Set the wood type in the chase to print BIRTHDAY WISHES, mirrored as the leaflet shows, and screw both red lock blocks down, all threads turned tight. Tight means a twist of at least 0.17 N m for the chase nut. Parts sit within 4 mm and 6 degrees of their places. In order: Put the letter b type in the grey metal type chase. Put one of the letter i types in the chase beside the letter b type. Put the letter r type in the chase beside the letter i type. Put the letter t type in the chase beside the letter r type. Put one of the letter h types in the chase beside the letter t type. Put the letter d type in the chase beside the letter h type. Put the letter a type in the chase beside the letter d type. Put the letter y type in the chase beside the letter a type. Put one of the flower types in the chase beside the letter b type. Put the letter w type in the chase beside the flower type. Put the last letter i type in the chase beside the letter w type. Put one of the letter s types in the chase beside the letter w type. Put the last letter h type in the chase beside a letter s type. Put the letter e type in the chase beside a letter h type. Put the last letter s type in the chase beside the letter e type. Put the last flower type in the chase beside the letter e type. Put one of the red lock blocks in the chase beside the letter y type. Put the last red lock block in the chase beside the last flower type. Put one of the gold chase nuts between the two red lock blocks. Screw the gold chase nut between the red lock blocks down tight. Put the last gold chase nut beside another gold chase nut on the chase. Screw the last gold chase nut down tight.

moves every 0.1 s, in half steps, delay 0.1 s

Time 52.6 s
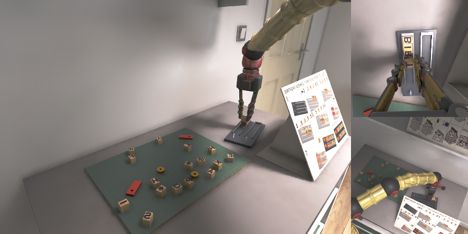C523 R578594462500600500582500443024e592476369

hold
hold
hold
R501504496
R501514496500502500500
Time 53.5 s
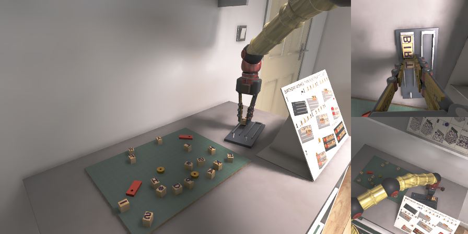C523 R578598461500600499582499442024e592478370

R499502499
R499506499
R500506500
R501504499
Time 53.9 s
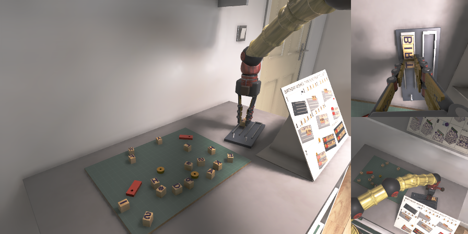C523 R577600462500600499582499442024e592480370

R503502500
hold
hold
hold
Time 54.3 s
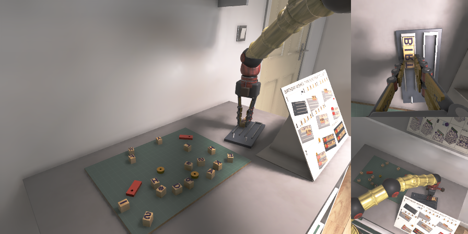C523 R578601462500600499582499442024e592481371

R501496496501500501510
hold
hold
hold
hold
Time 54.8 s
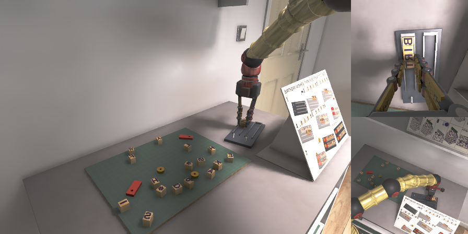C523 R578601462500600500582500442026e592480371

hold
hold
hold
R501488499
R500480497
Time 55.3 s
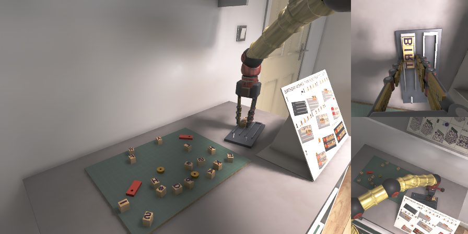C523 R578601462500600500582500442034e592480371

R498470496
R494468489500502500500
R481470477500506500500
R467478459500510500500
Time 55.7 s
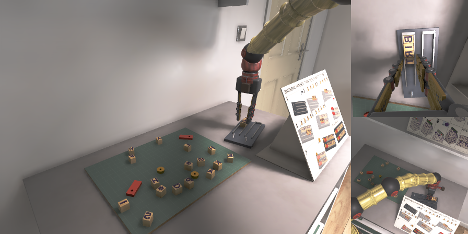C523 R577596462500600500581500442034e592477369

R448486438500514500500
R435492423500518500500
R428496416499520499500
R426496412499522499500
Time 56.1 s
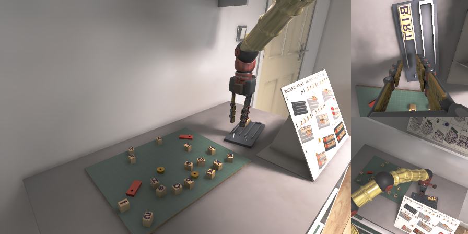C523 R565594448500600500573500432034e587467363

R425496411500522500500
R426496412499522501500
R426496412499520501500
R426496415499520501500
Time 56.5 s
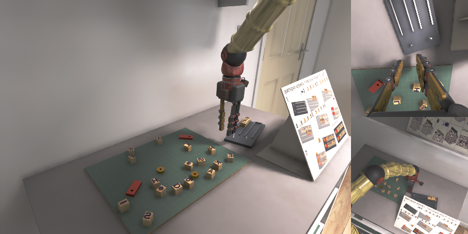C523 R551594431500600500563500422034e578458353

R434496422499520501500
R444498431499516501500
R460500452499512501500
R476500470
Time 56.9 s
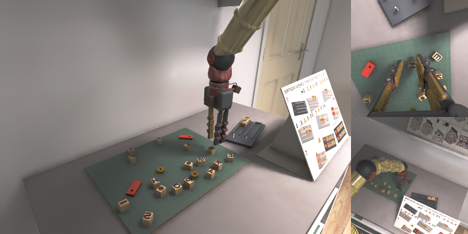C523 R535594413500600501550500413034e570453345

R491500486499504501500
R497496494
R500494497500500500500
hold
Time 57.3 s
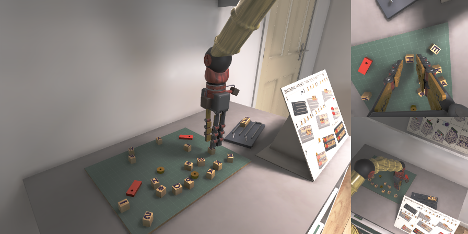C523 R533594411500600500548500412034e569452343

hold
R501506499500504500500
R503518497500508500500
R504526496
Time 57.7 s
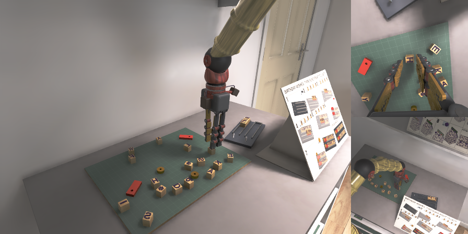C523 R533596411500600500546500411034e569453343

R503528497
R501522496
R500512497
R500504497
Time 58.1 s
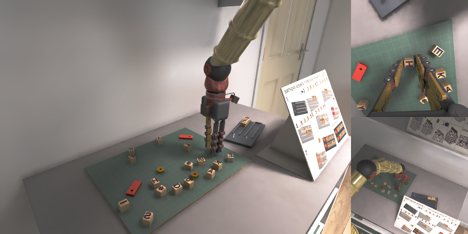C523 R533601411500600500545500411034e568456345

hold
hold
R500496497500500500487
hold
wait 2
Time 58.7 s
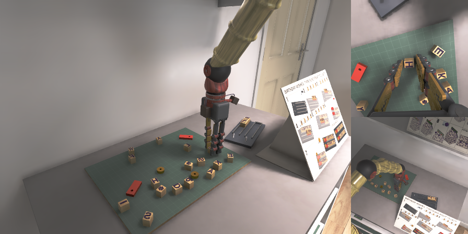C523 R533602411500600500545500411034e567457346

hold
hold
hold
hold
R501486499500500500496
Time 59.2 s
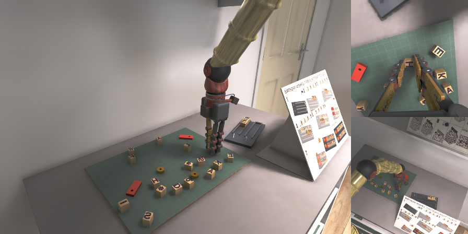C523 R533602411500600500545500411024e567457346

R501476499
R501464499500502500500
R503458500500506500500
R512456511500520500500
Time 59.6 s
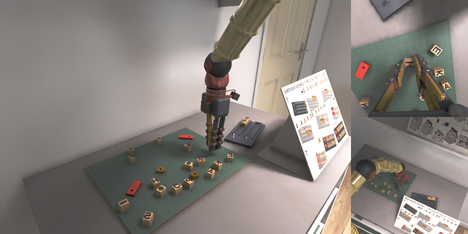C523 R534597411500600500544500410024e568455345

R522462520500538500500
R534476537500560500500
R543488548500578500500
R549496554500588500500
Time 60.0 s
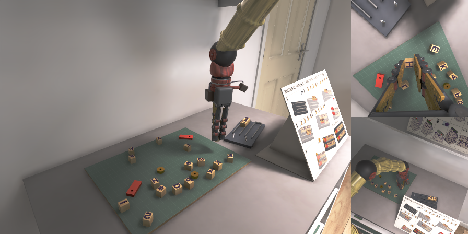C523 R538591416500600500518500402024e572452345

R550496555501592499500
R551494556503594500500
R550496555503596500500
R551496556501596501500
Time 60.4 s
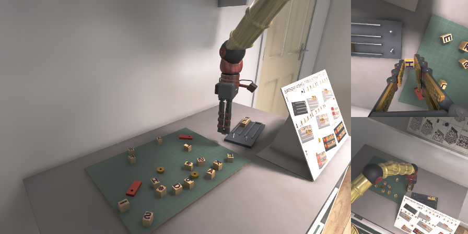C523 R548591428500600499452499412024e577456351

R551496556500594500500
R551496556501594499500
R550496555501594499500
R550496555503596500500
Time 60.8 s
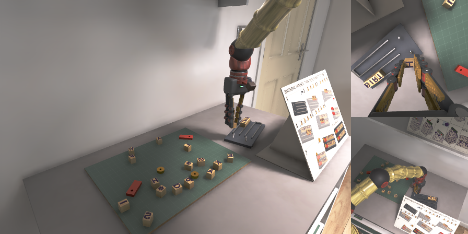C523 R559591441500600499406499466024e583462358

R550500555503594500500
R546502551503584500500
R540506543501572499500
R526506527501552499500
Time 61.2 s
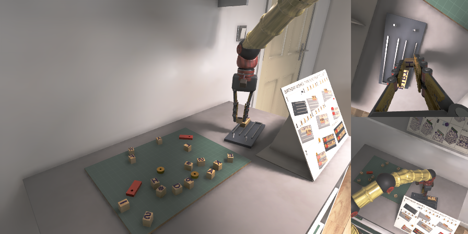C523 R571592455500600500408500539024e588469364

R516504515503532500500
R509500505503514500500
R504496498500504500500
hold
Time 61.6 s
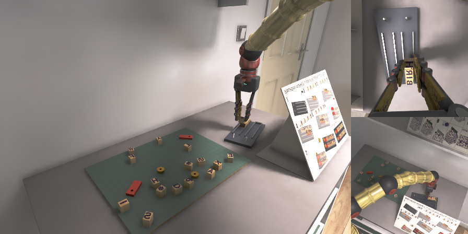C523 R574594458500600500418500557024e590473367

hold
R499506499
R500514497
R500518497
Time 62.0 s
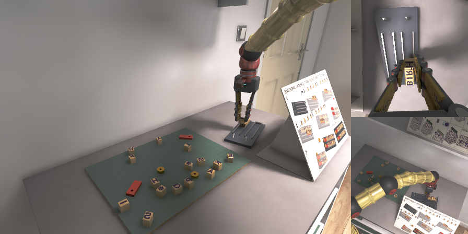C523 R574595459500600500418500557024e590474367

R500514497
R501508496
R503504494
R504502496
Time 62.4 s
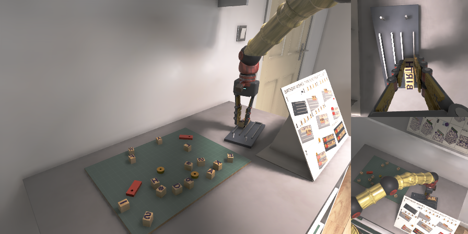C523 R574598458500600500418500557024e590476368

R503506497
R501508499
R501506499
R500500500
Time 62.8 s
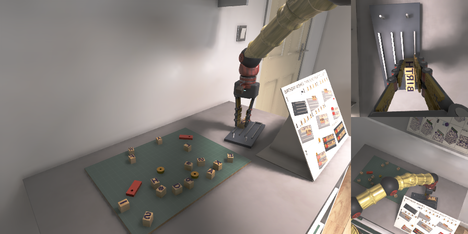C523 R575600458500600500418500557024e590477369

R501498501
hold
hold
hold
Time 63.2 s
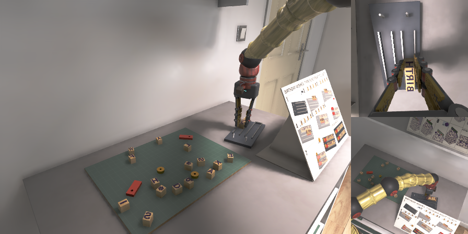C523 R575601459500600499418500557024e590478369

R500498497501500501510
hold
hold
hold
hold
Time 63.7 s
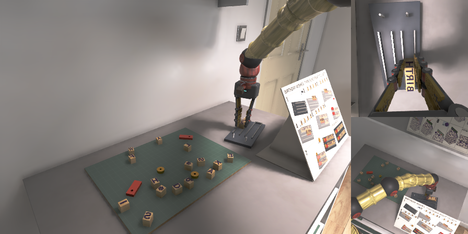C523 R575601459500600500418500557024e591478369

hold
hold
hold
hold
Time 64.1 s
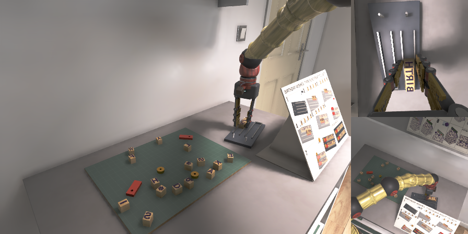C523 R575601459500600500418500557034e591478369

hold
R500488497
R500480497501500499497
R498470496501498499500
R495466490500492500500
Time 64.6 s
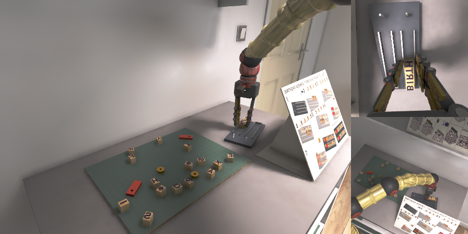C523 R575600459500600500418500557034e591477369

R487470479500478500500
R478480465500460500500
R463488449499438499500
R453492437499422499500
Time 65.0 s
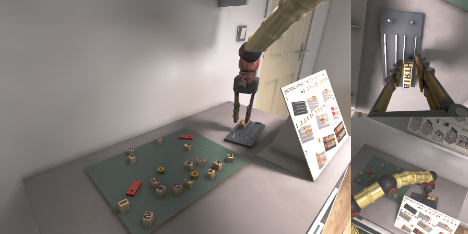C523 R572594455500600501410500543031e589471365

R448494430500412500500
R448496427500410500500
R447496425497410500500
R445496427497408500500
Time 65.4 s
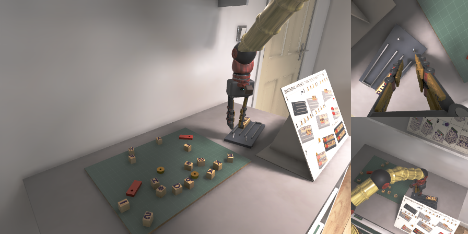C523 R561594441500600501402500481031e584462358

R447496428500408500500
R445496427500408500500
R447496425497408500500
R445496427497408500500
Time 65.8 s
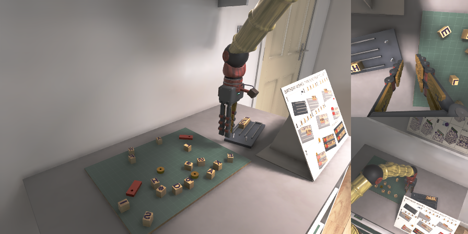C523 R549594425500600501436501423031e577456350

R445498427500410500500
R445496427500410500500
R447496425499408499500
R447496425497408500500
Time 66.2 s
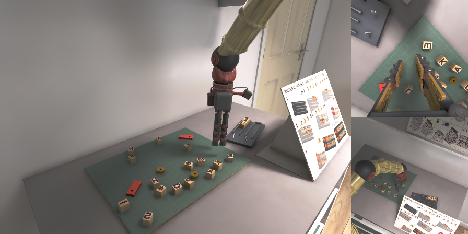C523 R539594412500600501491501400031e571451342

R445496427499408501500
R447496428499408501500
R447496425499410499500
R445496427500410500500
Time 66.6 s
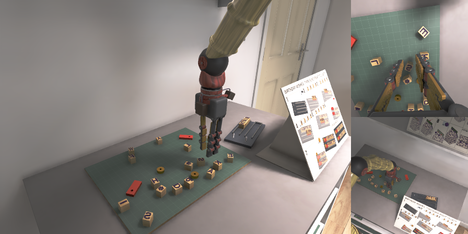C523 R527594396500600500557500418031e565447334

R445496427499408501500
R448498427497408500500
R448498427499408501500
R449498428499410501500
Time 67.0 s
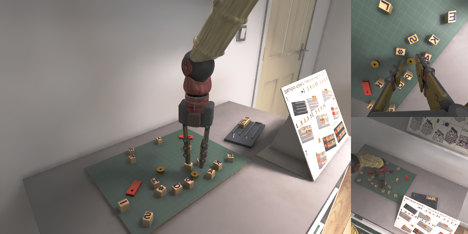C523 R514594379501600500598499481031e559445326

R453496437500418500500
R459498445500430500500
R472500460499450501500
R485498478499470501500
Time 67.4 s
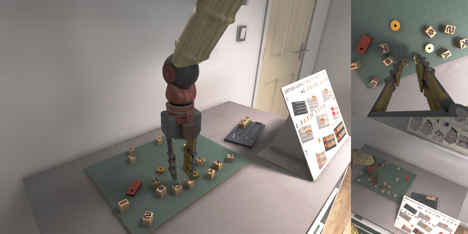C523 R503594365501600501591499542031e553444319

R497496492499488501500
hold
R503498500
hold
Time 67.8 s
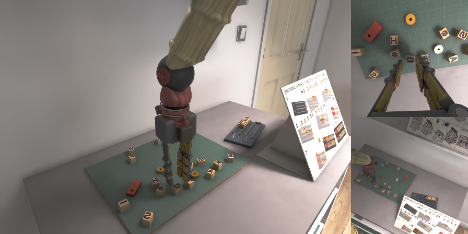C523 R501594362500600500584500554031e552444317

hold
hold
R504496501
hold
R503496503
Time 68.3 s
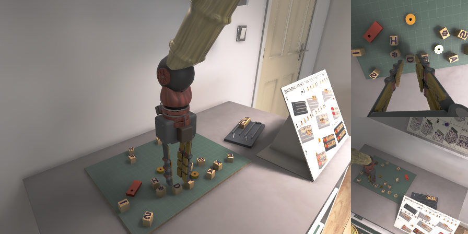C523 R501594362500600500585500553031e552444317

hold
hold
hold
R504500498500498500500
R506502500
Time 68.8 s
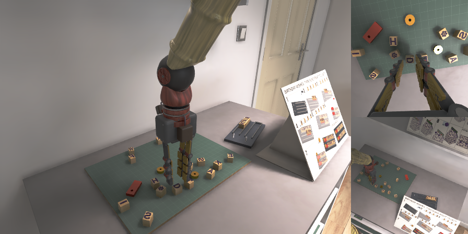C523 R501594362500600500585500553031e552444317

R503504500
R501504501
R503506500
R503508500
